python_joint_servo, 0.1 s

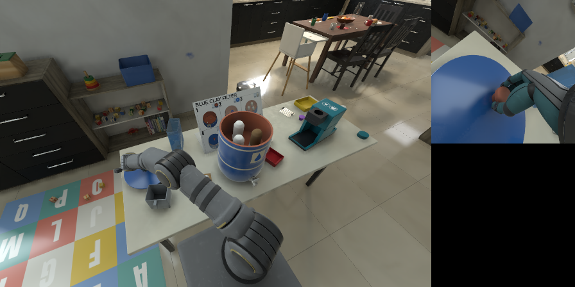R joints -26 68 9 59 -59 40 89, 614 245 46, -1 0 -100, 95 -32 -1, 20, tips 13 22 104, 19 56 105, 3 54 105. Torso joints 539. Base. Head -25 48. Camera 13 127 779, 61 -28 -74, -42 -91 0
arm.servo_j([-0.449, 1.195, 0.157, 1.034, -1.029, 0.705, 1.550])
arm.gripper.move(0.020)
arm.move_thumb(0.013, 0.022, 0.104)
arm.move_index(0.019, 0.056, 0.105)
arm.move_middle(0.003, 0.054, 0.105)
torso.move(0.539)
base.move(0.000, 0.000, 0.000)
head.move(-0.436, 0.838)

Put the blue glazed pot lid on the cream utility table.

arm.servo_j([-0.449, 1.212, 0.144, 1.043, -1.050, 0.660, 1.548])
arm.gripper.move(0.006)
arm.move_thumb(0.015, 0.039, 0.098)
arm.move_index(0.017, 0.043, 0.101)
arm.move_middle(0.004, 0.048, 0.102)
